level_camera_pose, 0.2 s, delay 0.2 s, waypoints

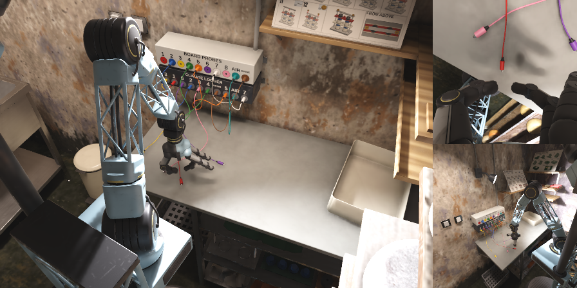R -167 1146 958, 5 100 -7, 97 -4 22, 24, tips 0 -25 158, 30 124 157, 0 22 160, -30 124 157. Base. Camera 1239, -1 72 70, 100 2 0
R458786489505600493597496522024t500500500i500500500m500500500r500500500 B500500500

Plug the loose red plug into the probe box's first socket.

R458787490505600492597497523026m500501500r500501500
